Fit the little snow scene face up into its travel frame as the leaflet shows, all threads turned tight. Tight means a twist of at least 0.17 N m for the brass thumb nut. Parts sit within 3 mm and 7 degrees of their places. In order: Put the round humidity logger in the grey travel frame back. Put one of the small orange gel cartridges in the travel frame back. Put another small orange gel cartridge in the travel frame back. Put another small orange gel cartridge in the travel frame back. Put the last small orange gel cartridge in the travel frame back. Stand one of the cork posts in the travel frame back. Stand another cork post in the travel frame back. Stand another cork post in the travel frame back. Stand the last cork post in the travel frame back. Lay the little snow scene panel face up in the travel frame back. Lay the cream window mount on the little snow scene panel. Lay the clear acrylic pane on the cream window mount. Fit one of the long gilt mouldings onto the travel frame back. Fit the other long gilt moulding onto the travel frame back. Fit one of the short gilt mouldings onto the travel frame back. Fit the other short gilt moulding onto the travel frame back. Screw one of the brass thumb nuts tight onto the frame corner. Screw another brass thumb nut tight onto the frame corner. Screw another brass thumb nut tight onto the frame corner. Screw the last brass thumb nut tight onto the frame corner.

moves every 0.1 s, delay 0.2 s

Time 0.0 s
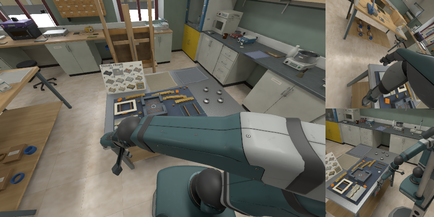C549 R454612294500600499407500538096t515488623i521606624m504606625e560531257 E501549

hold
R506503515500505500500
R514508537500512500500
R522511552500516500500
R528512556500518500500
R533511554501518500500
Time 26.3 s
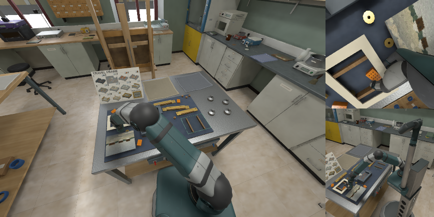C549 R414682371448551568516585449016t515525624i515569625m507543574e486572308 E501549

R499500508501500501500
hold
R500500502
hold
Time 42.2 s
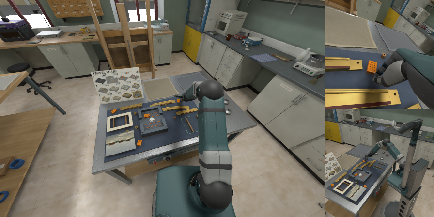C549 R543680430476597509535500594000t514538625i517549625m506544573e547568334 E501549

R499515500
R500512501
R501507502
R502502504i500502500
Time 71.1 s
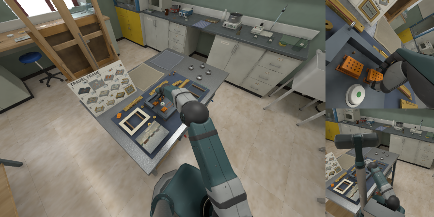C555 R497676408517598511447500585017t515523624i516565626m507545563e530582305 E541555

R501506500
R501506500501500500500
R501504501
Rt500506499i500493498
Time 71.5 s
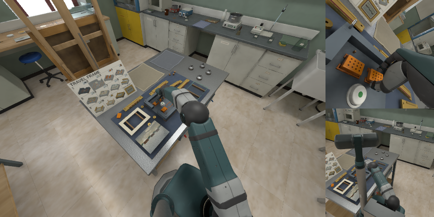C555 R497679408516598513447497585017t515523624i516566626m507545563e530583305 E541555

Rt500502500i500498500
R500501500t500499500i500501500
Rt501497500i501503500
Rt501495500i501505500
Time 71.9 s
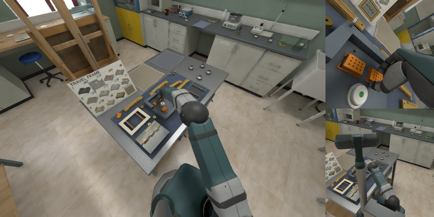C555 R497679408516598514447497585018t515523624i515566626m507545563e530583306 E541555

Rt500494500i500509499m500499505
Rt500494500i499507499m500500506
Rt500495500i499503500m499500506
Rm499500506
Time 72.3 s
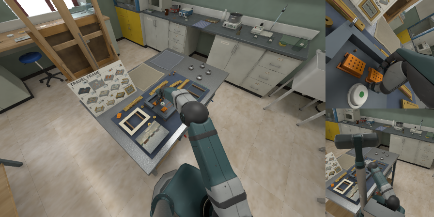C555 R497679408516598514447497585026t515518624i516573625m507544566e530583306 E541555

Rt501504500i500499500m500499505
Rt501510499i501495499m500499501
Rt501512499i501493499m500500497
Rt500501500i500502500m500500501
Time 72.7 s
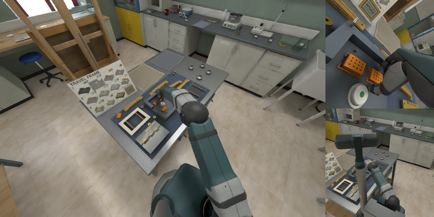C555 R497679408516598514447497585027t515517624i515573625m506544573e530583306 E541555

R500499500t500497501
R500492500t500496501m500500502
R500483500t500495500i499504500m500500501
R499469499t500497500m500500501
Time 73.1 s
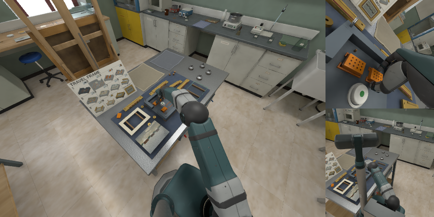C555 R498678408516598514447497585024t515520624i516574625m506544573e530582305 E541555

R496460497500498499500
R481467490502493497500
R466481482504488496500
R456496477506485495500
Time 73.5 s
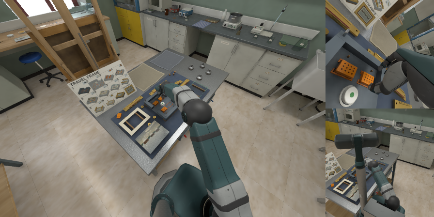C555 R494664406517597516443496582028t515517624i515576625m506544574e529574301 E541555

R453503475507484495500
R452507474507483495500
R451507474507483495500
R452507474507484495500
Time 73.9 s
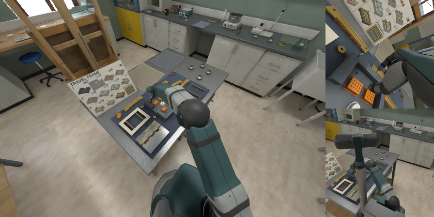C555 R475664397519594529425494566028t515517624i515576625m506544574e522571296 E541555

R452507474507484495500
R452508474507484495500
R451507474508484496500
R452507474508484496500
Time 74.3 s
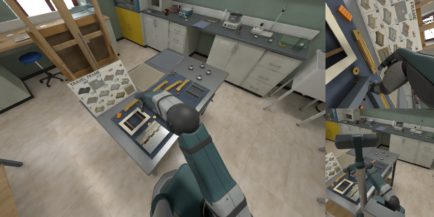C555 R457666388517589542413494548028t515517624i515576625m506544574e513572292 E541555

R452508474508484496500
R452507474508485496500
R452507473508485497500
R453507473509485497500
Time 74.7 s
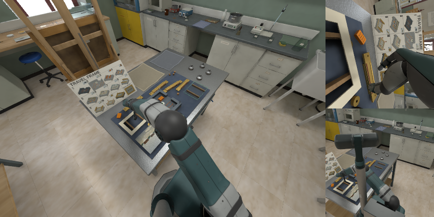C555 R437669378512582555404496526028t515517624i515576625m506544574e504575288 E541555

R455510475509486497500
R466518481507490498500
R479524488504494499500
R490517494
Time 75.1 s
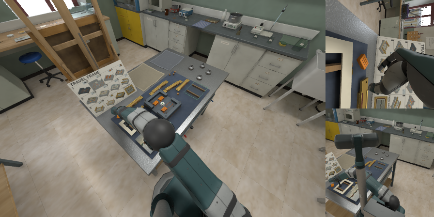C555 R417673368503574567400499505028t515517624i515576625m506544574e496582284 E541555

R496506497501499500500
R499500498
R500500499500500500500
R500501500
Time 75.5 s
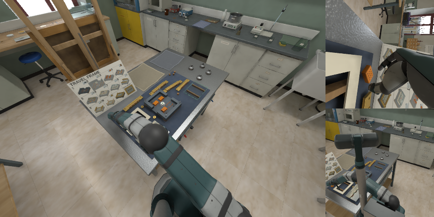C555 R414679366500572569400500501028t515517624i515576625m506544574e494586284 E541555

R501506499
R501512498
R501513499
R500511500
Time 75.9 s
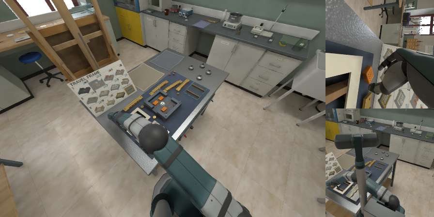C555 R414682366500573569400500501028t515517624i515576625m506544574e494588285 E541555

hold
R500502499
hold
Rt500506500i500496500
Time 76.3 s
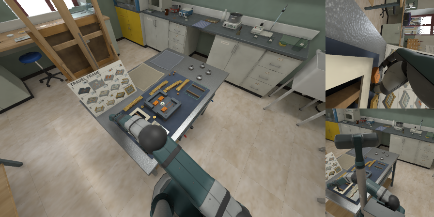C555 R414685366500573569400500501028t515517624i515576625m506544574e493590285 E541555

hold
Rt500506500i500496500
Rt500505500i500496500
Rt500504500i500496500
Rt500504500i500496500
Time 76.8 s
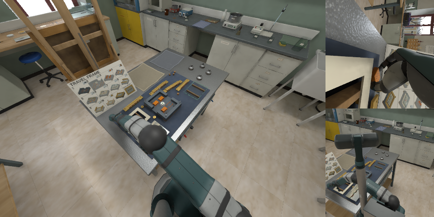C555 R414685366500573569400500501020t515523624i515572625m506544574e493590285 E541555

Rt500504500i500496500
Rt500502500i500499500
Rt500503499i500497499m500500499
Rt501507498i501493498m500500497
hold
Rt500507498i501493499m500500497
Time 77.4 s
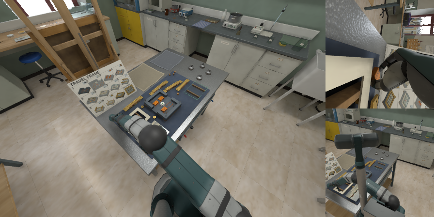C555 R414685366500573569400500501014t515527624i515569625m506544573e493590285 E541555

Rm500500497
Rm500500497
Rm500500497
R501488500
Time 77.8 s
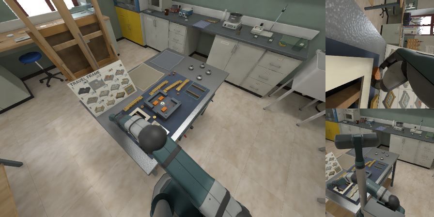C555 R414685366500573569400500501013t515528624i515568625m506544569e493590285 E541555

R502466501m500500497
R511456503499502500500
R526462506498504500500t501507499m500500497
R539476510497507500500
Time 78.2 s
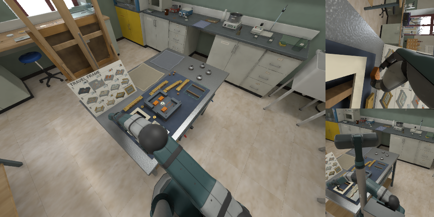C555 R414676366501573569400499501013t515528624i515568625m506544566e496581283 E541555

R547490513497508500500
R550498514497509501500m500501499
R552501515496510501500
R553501515496510501500
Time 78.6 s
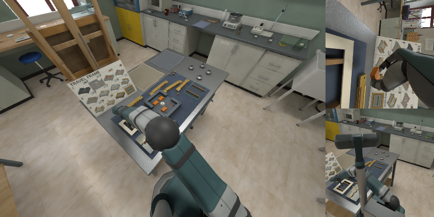C555 R431667370507575566401499511013t515528624i515568625m506544564e505570284 E541555

R553501515497510501500
R553501515497511501500
R553500515496511501500
R553501515496511500500
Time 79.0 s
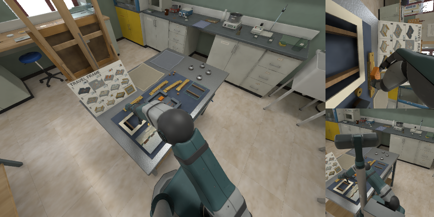C555 R454668376515579560404498527014t515528624i515568625m506545563e513565287 E541555

R553501515497511501500
R553501515497511501500
R553500515497511501500
R554500515497512501500
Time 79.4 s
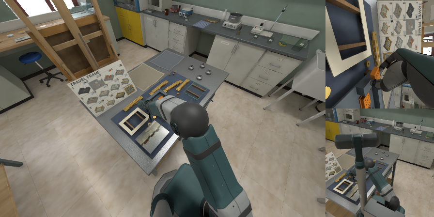C555 R478669382524582552410498544014t515528624i515568625m506545563e522562289 E541555

R553501515497512502500
R553501514497512501500
R553501514497511501500
R546507512498510501500
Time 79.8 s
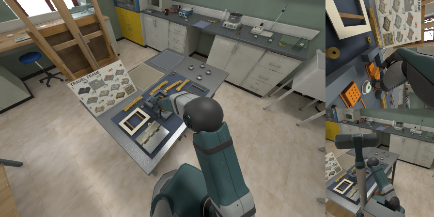C555 R501669388530585543419499559014t515528624i515568625m506545563e531560292 E541555

R533518509499507501500
R519520505499504501500
R508511502
hold
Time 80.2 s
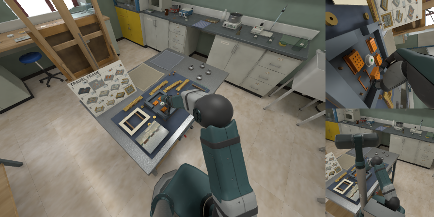C555 R515675391533587537426499567014t515528624i515568625m506545563e536563296 E541555

R501499500
hold
R500500500500500500500
R500500500
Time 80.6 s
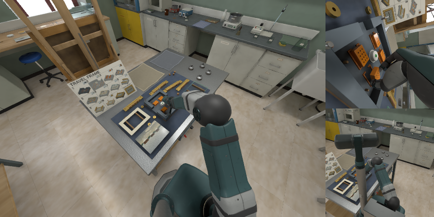C555 R516676391533587537426499568014t515528624i515568625m506545563e537564297 E541555

R500502500502499499500
R500504500503498498500
R499505499
R499505499500499499500
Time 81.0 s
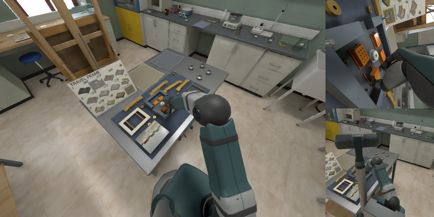C555 R516677391534585540425499566014t515528624i515568625m506545563e536564297 E541555

R499506499
R500505499500500500500
R500503499
Rt500505499i500495499
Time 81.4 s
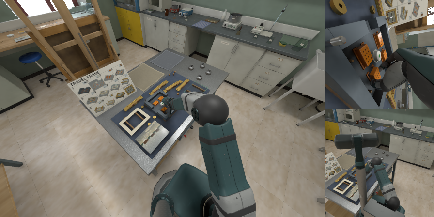C555 R515679391534585540425499566014t515528624i515568625m506545563e536566298 E541555

Rt500502500i500498500
Rt500499500i500501500
Rt500497500i500503500
Rt501496500i501503500
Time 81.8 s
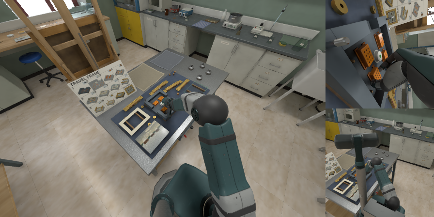C555 R515679391534585540425499566016t515527624i515570625m506545563e536566298 E541555

hold
Ri500499500
Ri500499500
Rt501499500
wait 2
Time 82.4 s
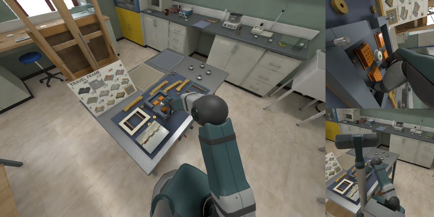C555 R515679391534585540425499566020t515523624i516571625m506545563e536566298 E541555

R500492500
R501484501500501501500t500501500i500499500m500499511
R504475505499506505500t499500500m500499508
R508472512498512511500m500500506
R513481519496519517500m500500504
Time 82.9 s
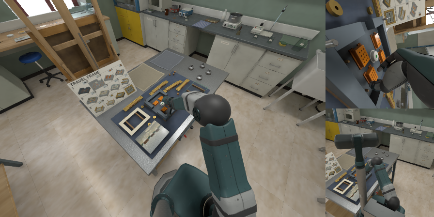C555 R516671393532587537429496570019t515523624i516571625m506543571e537562296 E541555

R516492524496525522500m500500502
R518499525496526524500m500500502
R519499526496527524500
R519499525497527524500
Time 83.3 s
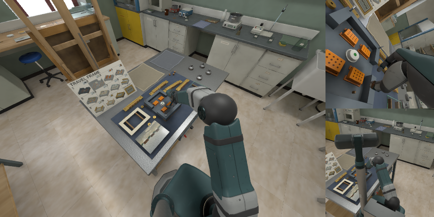C555 R521668401516596525457484589019t515523624i516571625m507543574e541564298 E541555

R519500525498526524500
R519500524498526524500
R520501524498526525500
R520501524499526525500
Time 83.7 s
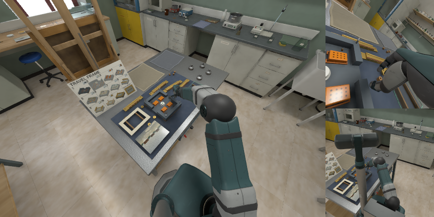C555 R529668412485597519506482598019t515523624i516571625m507543574e545570302 E541555

R520502524499526525500
R520505523499525525500
R518511521500524524500
R513522514500516516500
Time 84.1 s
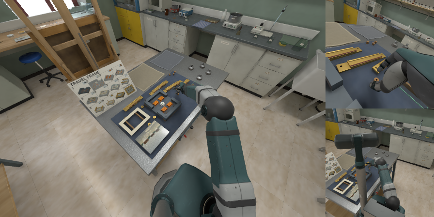C555 R536670423460587528548494588019t515523624i516571625m507543574e549578307 E541555

R507529507500508508500
R503520502501503503500
R502507500501501501500
hold
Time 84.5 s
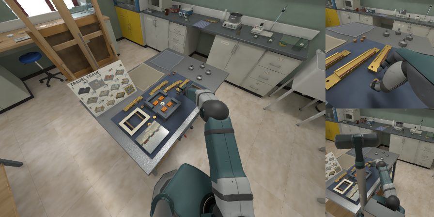C555 R538678426453582533558500582019t515523624i516571625m507543574e551587310 E541555

hold
R500506501
R500512501
R500514500
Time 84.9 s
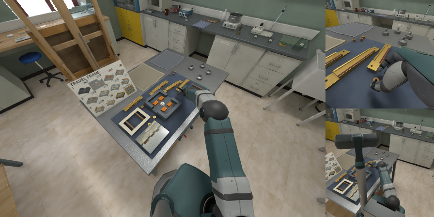C555 R538680426453582534558500581019t515523624i516571625m507543574e551588311 E541555

R500511499
R500505500
hold
R500500500499500500500
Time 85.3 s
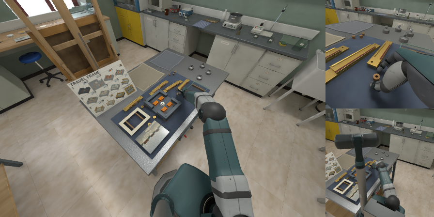C555 R538684426453582534558500582019t515523624i516571625m507543574e551592312 E541555

Rt500505500i499495500
hold
Rt500505500i500495500
Rt500504500i501494500
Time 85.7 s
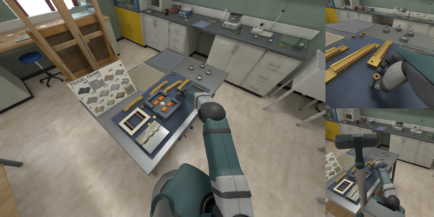C555 R538684426453582533558500582013t515527624i515567626m507543574e551592312 E541555

Rt500504500i501494500
Rt500504500i500494500
Rt500504500i500494500
Rt500502499i500497499
